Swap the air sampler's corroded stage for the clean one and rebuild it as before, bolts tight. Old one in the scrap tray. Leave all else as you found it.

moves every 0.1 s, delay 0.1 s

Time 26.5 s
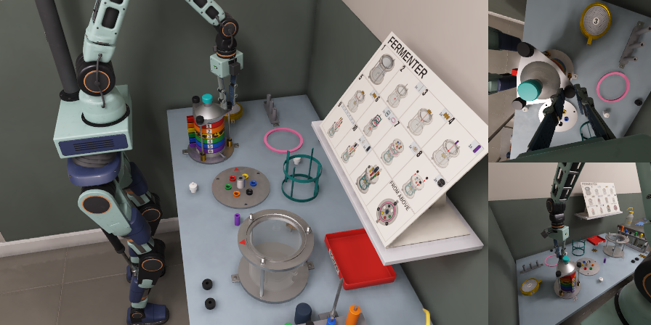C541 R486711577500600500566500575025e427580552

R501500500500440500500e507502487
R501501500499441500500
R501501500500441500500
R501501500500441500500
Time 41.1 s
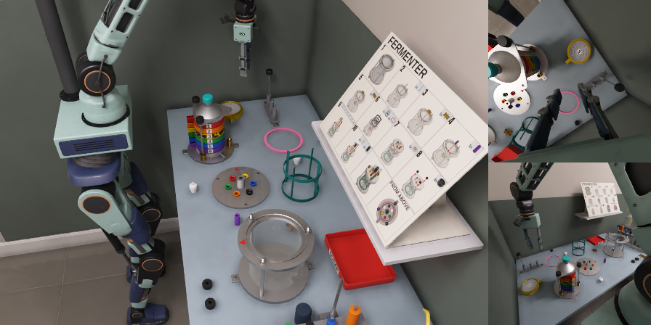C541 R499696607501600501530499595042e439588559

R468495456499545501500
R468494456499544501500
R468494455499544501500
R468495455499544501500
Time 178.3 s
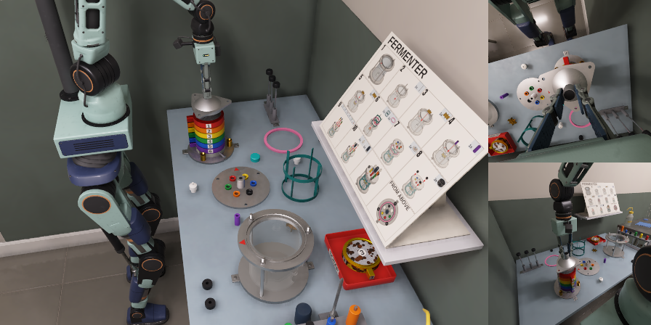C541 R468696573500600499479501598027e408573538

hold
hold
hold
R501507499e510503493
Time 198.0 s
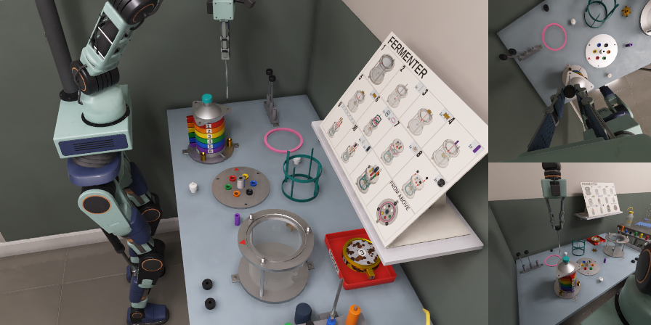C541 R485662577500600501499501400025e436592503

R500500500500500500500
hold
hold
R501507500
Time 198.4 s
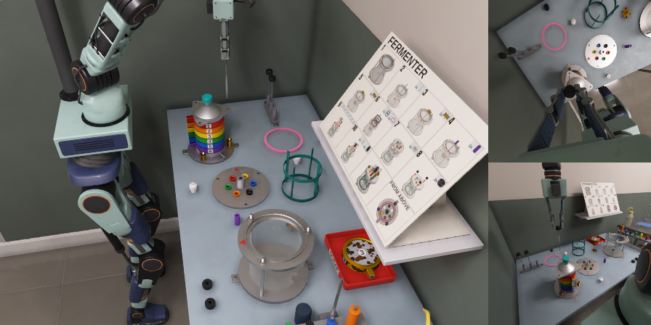C541 R485662576500600500500500400025e436592503

R501514500
R501519500501500500500
R501520499
R501517500
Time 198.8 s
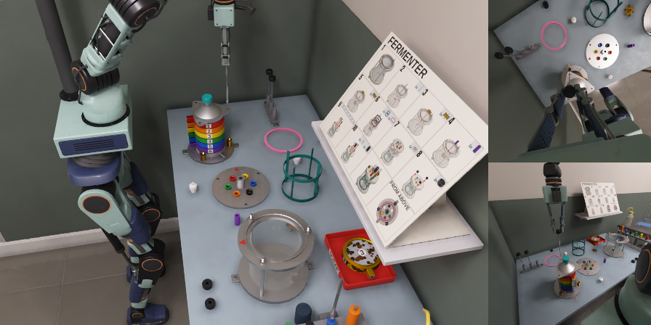C541 R486668577500600501500501400025e437593502

R501512500
R500509500
R500508500
R500505500
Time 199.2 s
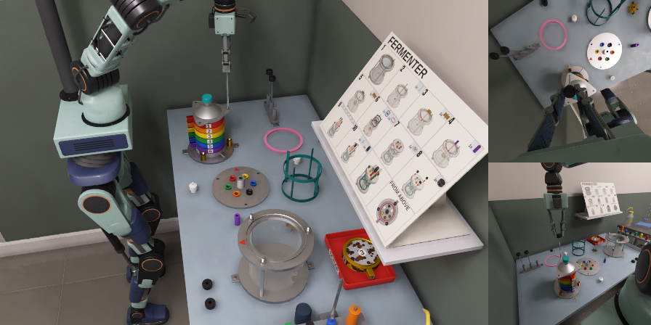C541 R486674576500600501500501400025e439595502

hold
hold
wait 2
R500510500
R500522500
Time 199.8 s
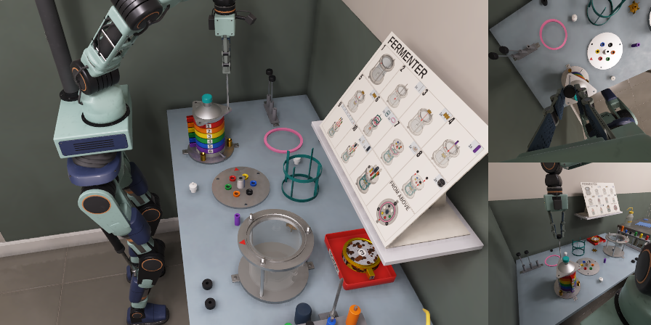C541 R486674576500600501500501400025e439595502

R501535500
R500544500
R500547501e518516500
R500547500500500500500
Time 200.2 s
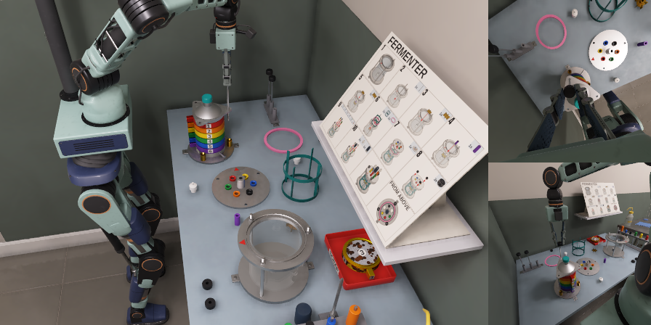C541 R486688577500600501500501400025e443598502

R500538500
R500526500
R499514500
hold
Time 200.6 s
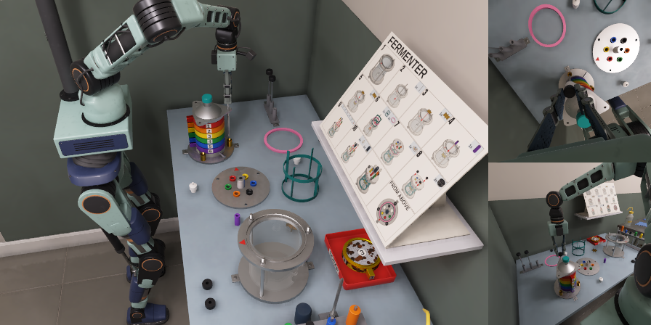C541 R486705577500600501499501400025e450604502

hold
hold
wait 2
R501504500
R502508500499499500500
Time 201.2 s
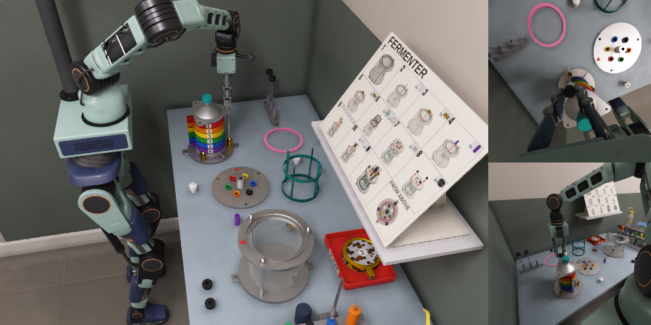C541 R486706577500600501500501400025e450604502

R502509500
R501508500
R500505500
hold
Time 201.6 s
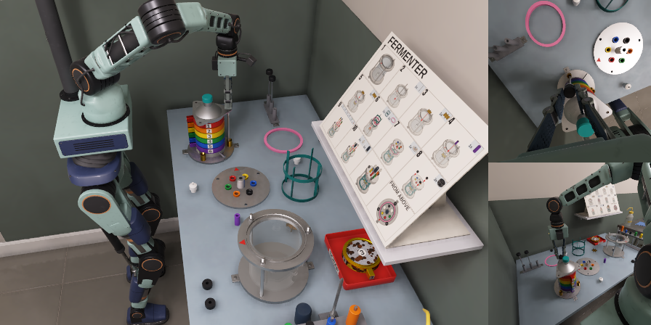C541 R486710576500600500500500400026e452605503

hold
R501502501500524500500
R501502501500548500500
R502502501500558499500e490481517
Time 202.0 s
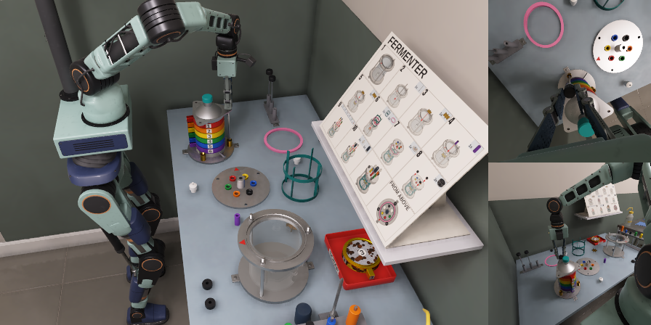C541 R486710576500600500487500401025e451604504

R502502502500560499500
R502501502500561499500
R503501502500561499500
R503501502500561499500e488483523
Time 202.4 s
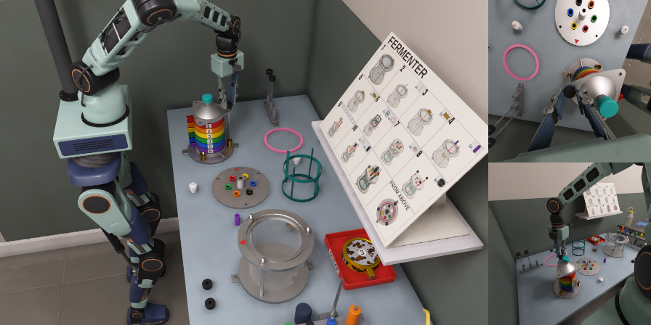C541 R486710576499600501416500446025e446595512

R504500502500560499500
R504500502499561499500
R504500502499561499500
R505499501500560498500e490489521
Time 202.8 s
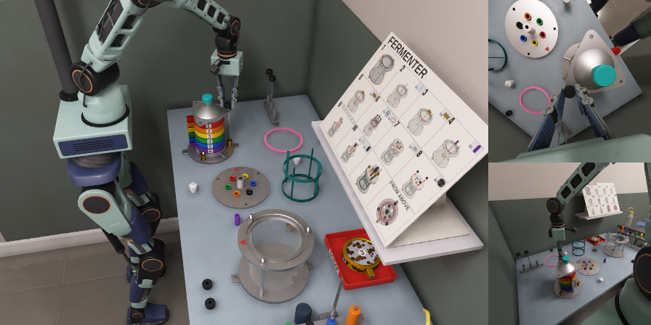C541 R486710576500600500405499532025e441588522

R505499501500561498500e490491519
R505498501500561498500e490491520
R505498500499560498500e489492520
R505497500499560498500e490493519
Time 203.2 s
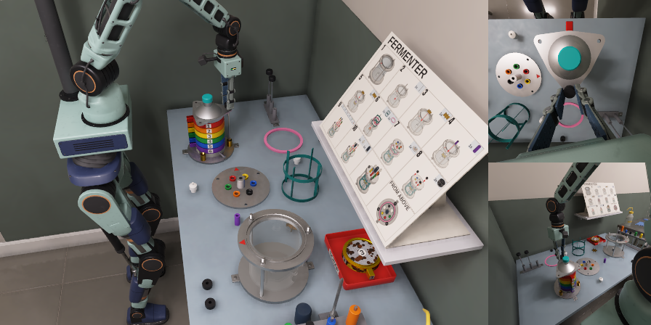C541 R486710576499600501466499594025e437584530

R505497500498560498500e491493519
R505497499498561498500e491494518
R505496499498561498500e491495516
R504496499498561498500
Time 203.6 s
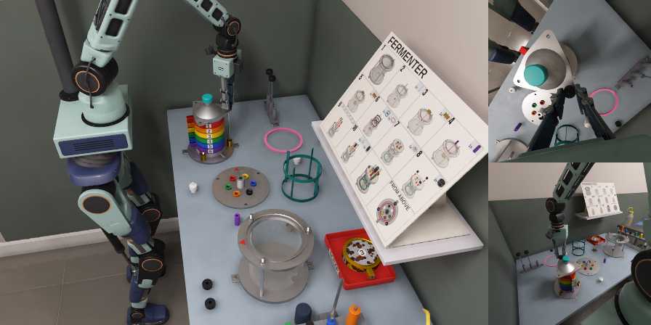C541 R486710577499600500551500586025e434582537

R504495499498561498500
R504495499499560499500
R503494499499560499500
R503494499499560499500
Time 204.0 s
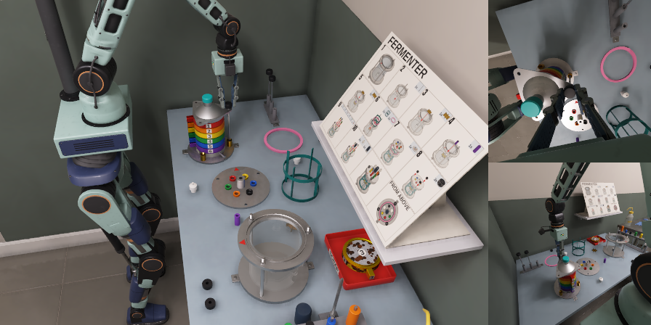C541 R486710577499600500599501514025e431581543

R503493499499555499500
R503493499499534499500e496498503
R503493499500513499500
R502493499500503499500
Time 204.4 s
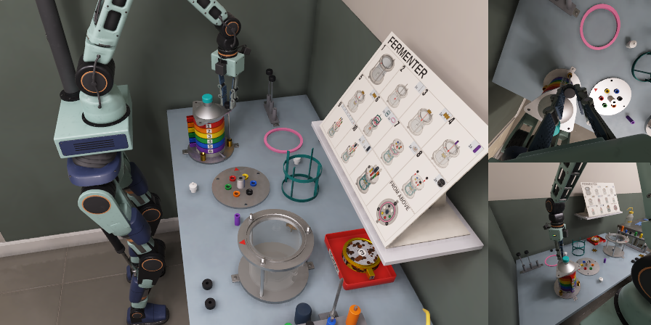C541 R486710577498600499583501445025e430580547

hold
hold
R502493499500499499510
R502493499500494499500
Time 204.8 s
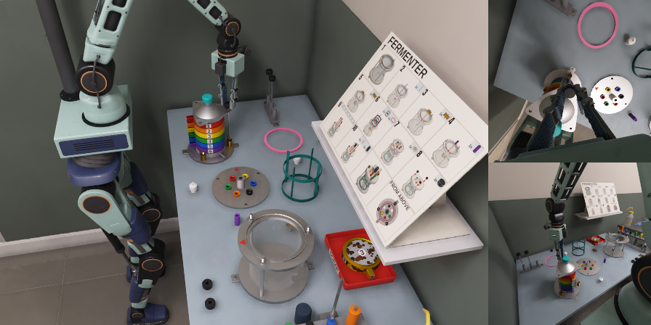C541 R486710577498600500582501443025e430580547

R502495499500476499500
R500501500500457500500
R500502500500446501500
R499501500500442501500
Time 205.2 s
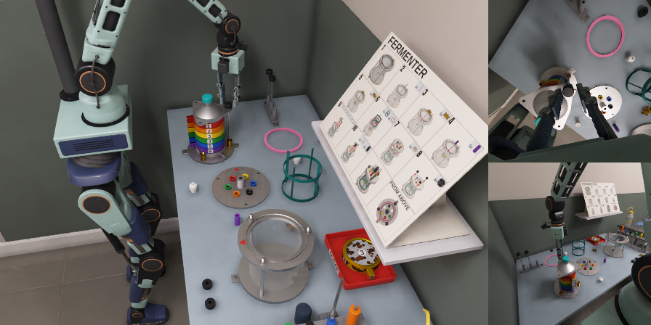C541 R487709576500600500597500474035e429580545

R500501500500441501500e506502487
R500501500500441500500
R500500500501441500500
R499500500501441501500
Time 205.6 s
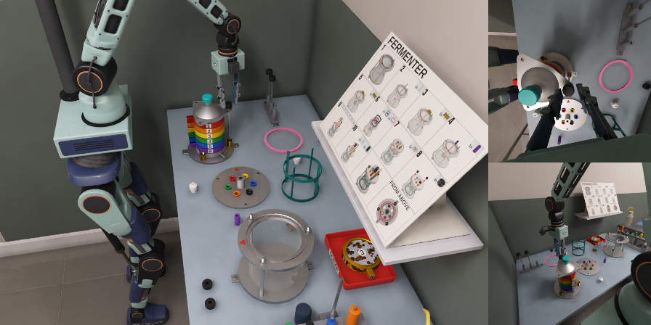C541 R487709576500600499581501559035e432581541

R500501500500441501500e509505484
R501501500500441501500
R500501500500440501500
R500501500501441501500
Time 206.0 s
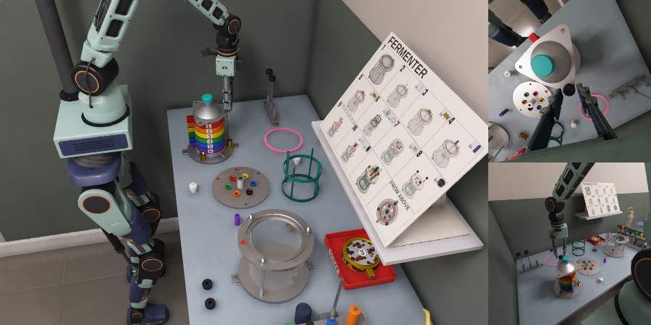C541 R487709576500600499506501600036e435583534

R500501500501441501500e509508480
R500501500500441500500
R500501500500441500500e510510480
R500501501500441501500
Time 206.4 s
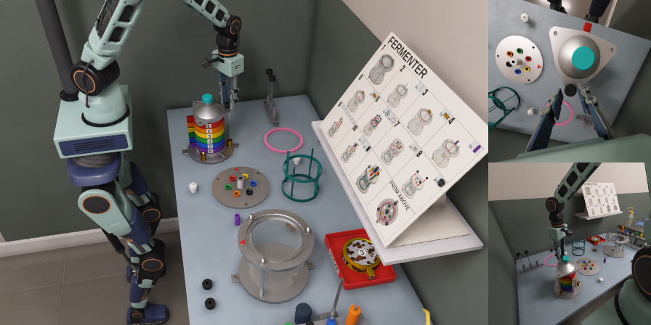C541 R487710576500600500425500567036e438586527

R500501499500441501500
R500501500500441501500e512515477
R499500500501441501500
R500501500501441501500
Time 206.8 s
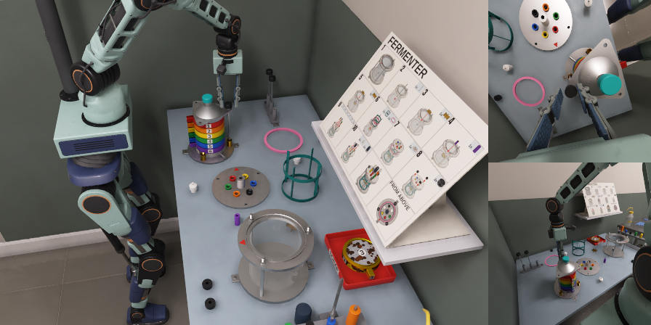C541 R487710577500600499401500484035e443591517

R500501500500440500500
R500501500500441500500e513521479
R500501500500443501500
R500501500500449501465
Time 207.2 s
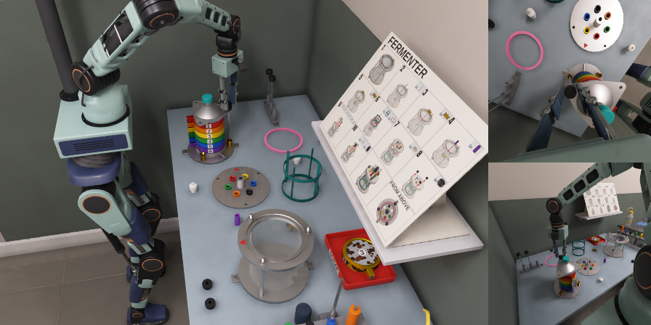C541 R487710577500600500450500413035e449599508

R500501501500467500500
R499500500500490500500
R500500500500520500500
R500500500500545500500e492485511
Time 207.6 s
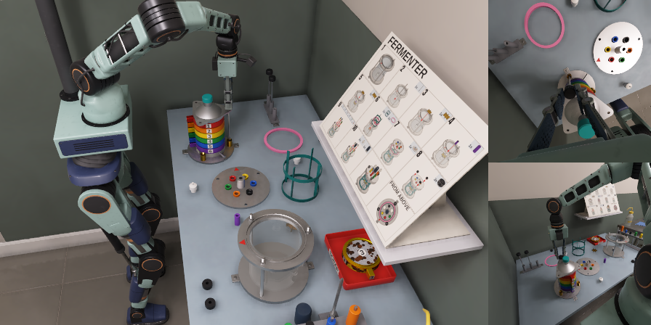C541 R487710576500600500498500400026e452605504

R500500500500557499500
R500500500500559499500
R500500501500559499500e487480520
R501500501499559499500
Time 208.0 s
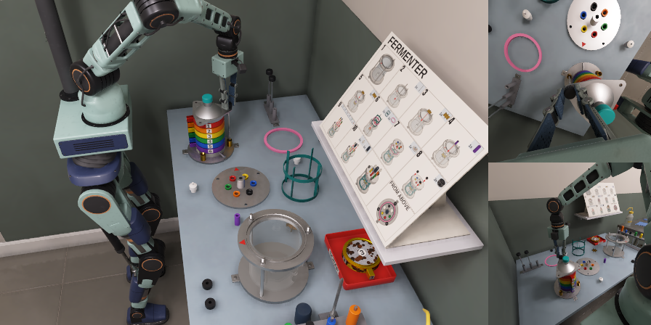C541 R487710576499600500429500430025e447597511

R501500502499560499500
R502500502499560498500e488484522
R502499502500559498500
R503499502500559498500
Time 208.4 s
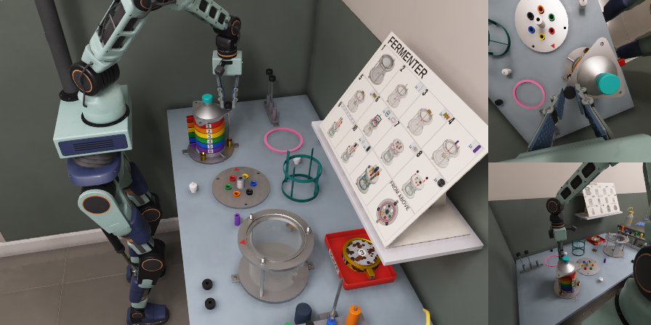C541 R486710576499600499401499512025e442590520

R503499502500560498500
R504499502500559498500
R504499501499559498500
R505499501499560498500e491493518
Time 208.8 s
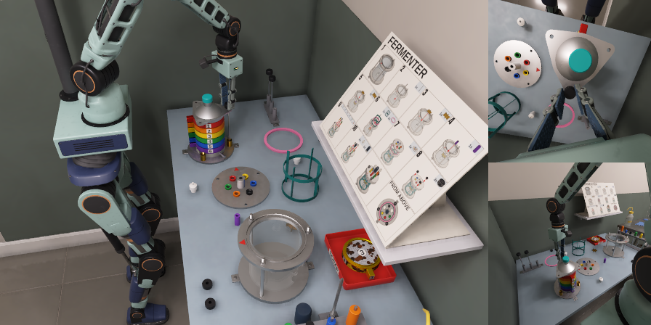C541 R486711576498600501446499584025e438585529

R505499501499560498500e492494516
R505499500498559498500e492495517
R505499500498559498500e493495517
R505499499498560498500
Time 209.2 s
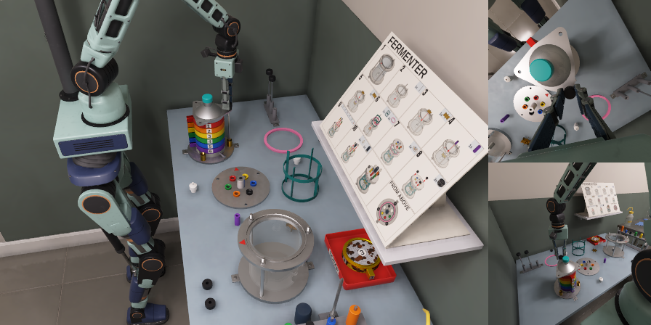C541 R486711577499600501532499595025e434583536

R505499499499560499500
R505498498499560499500
R504498498499560499500
R504498498498559499500
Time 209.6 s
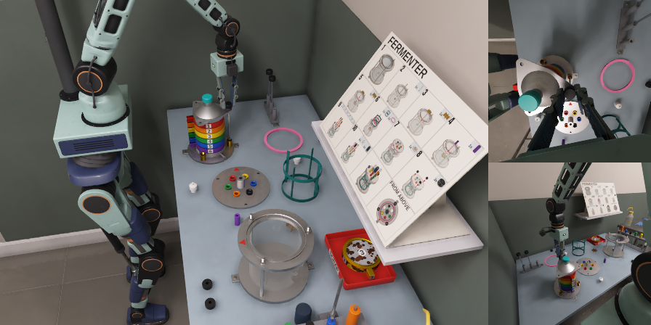C541 R486711577499600501594500534025e432581542

R503498498498559500500
R503498498499554500500e496499508
R502498498499533499500
R502498498
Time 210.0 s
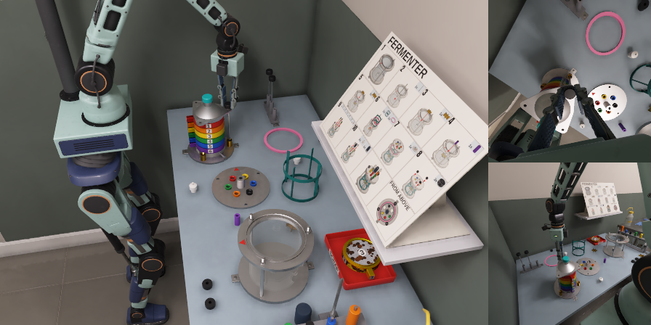C541 R486711577500600500587501451025e430580547

hold
hold
R502498498499498500510
R502498498499493500500
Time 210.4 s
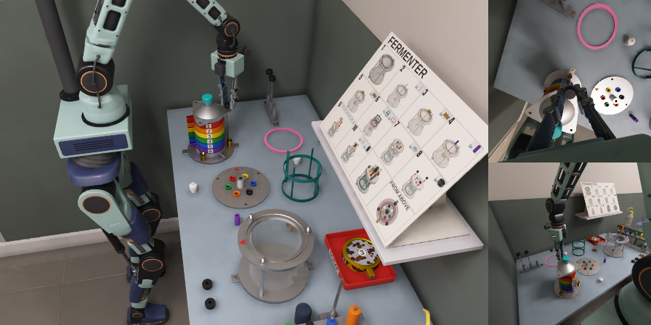C541 R486711577500600500582501442025e430580548

R502498498500475499500
R499500499500456500500
R499501499499446500500
R500501500500442500500
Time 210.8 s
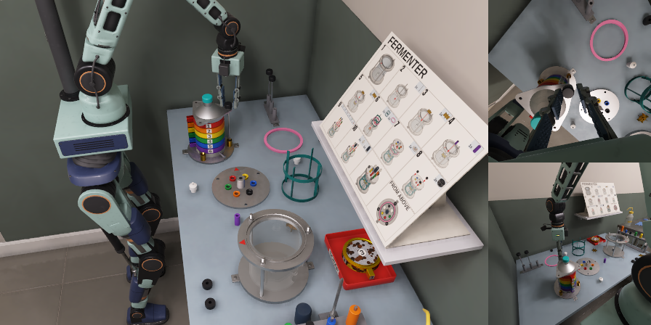C541 R487710576500600500599500484036e430580546

R500500500500440501500e507502485
R500500500500440501500
R500500500500441500500
R499501500500441500500
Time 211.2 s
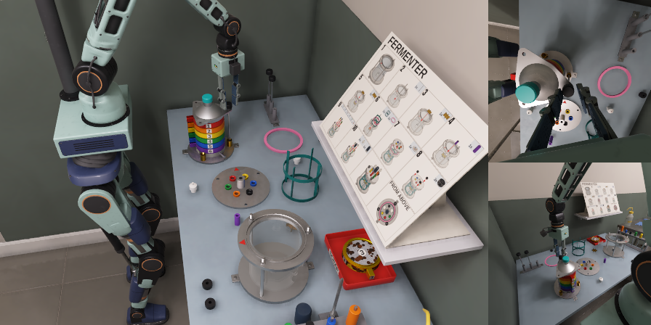C541 R487710576500600500574500567036e433581540

R499500500500441501500e507505484
R500500500500441501500
R501500499500441501500
R500500500500441501500e509506482
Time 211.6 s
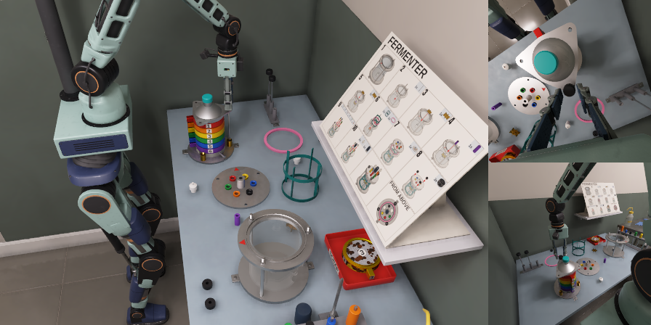C541 R487710576500600500494500600036e435583534

R500501500500441501500
R500501500500441500500
R499500500500441500500e509510479
R499500500500441501500
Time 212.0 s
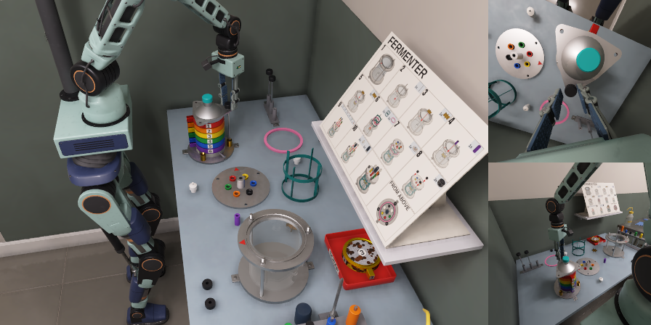C541 R487710576500600499418501558036e439586527

R501501499500441501500
R501501501501441501500
R500500501500441501500e513517477
R500500500500441500500
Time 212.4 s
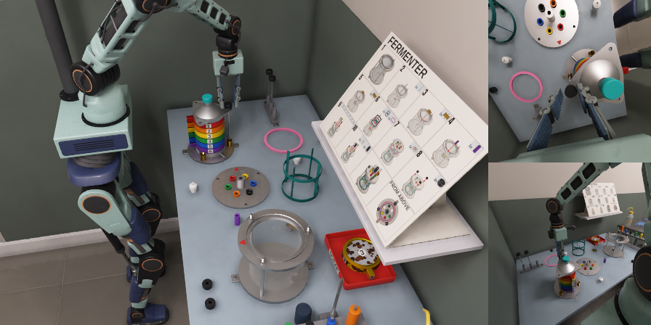C541 R487710576500600500404500474036e444591517

R500501500500440500500
R499501500500441501500
R499500500500443501500e513522480
R500500500500450501464
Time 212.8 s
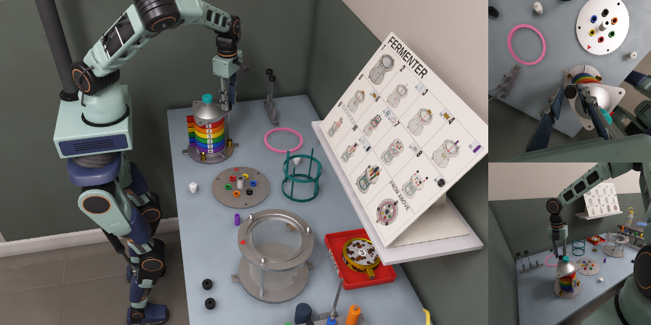C541 R487710577500600500460500408036e449599508

R500501500500467500500
R500501500500491500500
R499500500500520500500
R499500500500545500500
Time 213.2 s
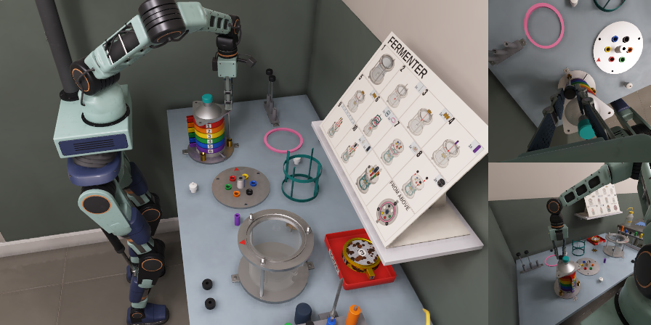C541 R487710576500600500493500400026e452605504

R499500500500556499500e489481516
R500500501500558499500
R500500501500560499500
R500499502500559499500
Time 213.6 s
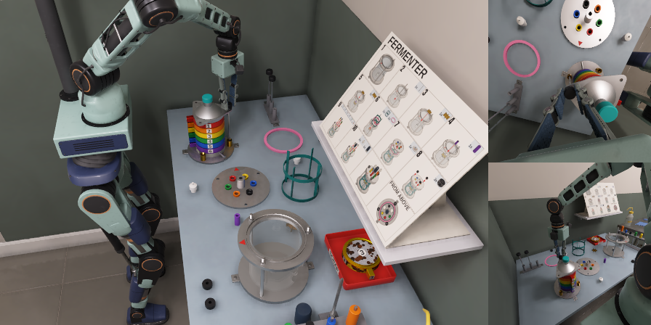C541 R487711576500600500422500438025e448597510

R501499502500560499500
R502499502500559499500e489486521
R502499502500559499500
R503499502500560499500
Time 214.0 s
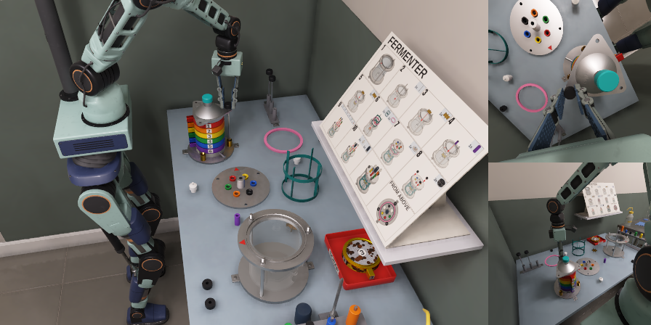C541 R486711576499600500403499523025e442590520

R504499502499559499500
R504499502499560498500e491491521
R505499502499560498500
R505499501499559498500
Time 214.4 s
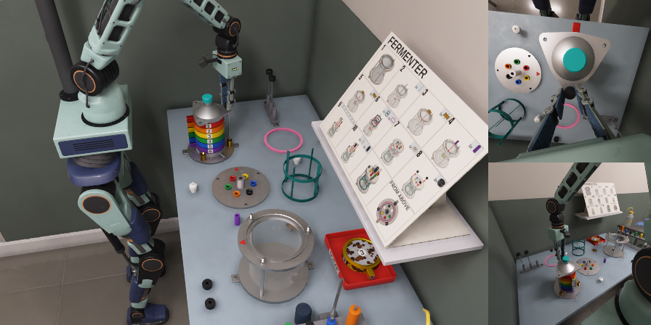C541 R485711576498600500456499590025e438585529

R505499501499560498500
R506499500499560498500
R506498500498559498500e492495516
R506498499498560498500e493496515
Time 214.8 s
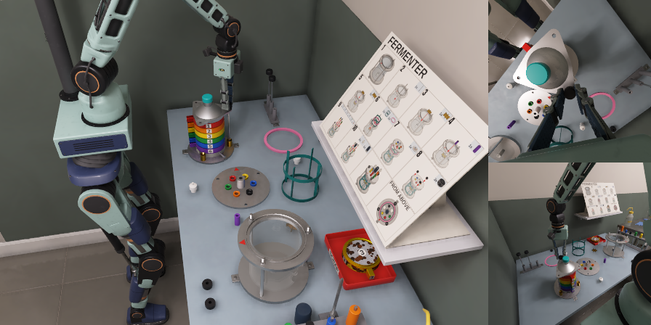C541 R485711577498600501543500590025e435582536

R505498498498559498500e493496515
R505498498498560498500e493497514
R505498498498560499500
R504498497499560499500
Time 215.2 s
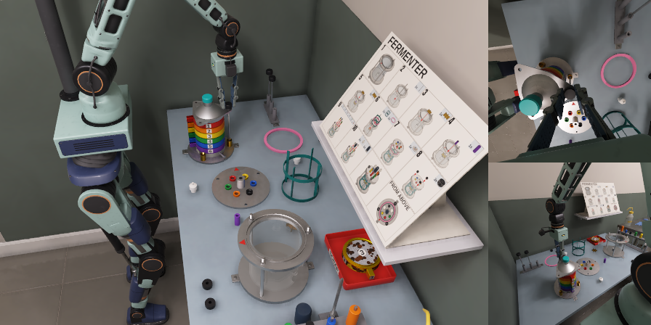C541 R486711577499600501597500523025e432581542

R503498497499558499500
R503498497499554499500
R502498497499533499500
hold
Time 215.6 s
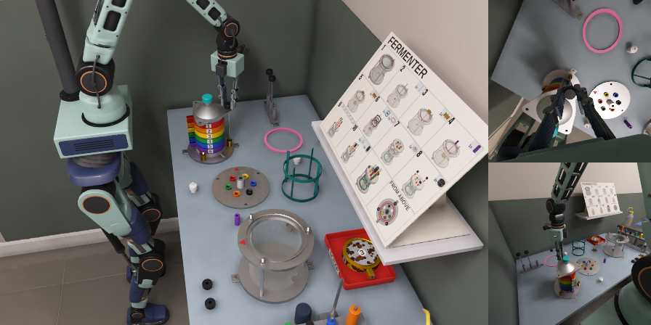C541 R486711577500600501584501446025e430580547

R502498498499502500500
hold
hold
R502498498499498500510
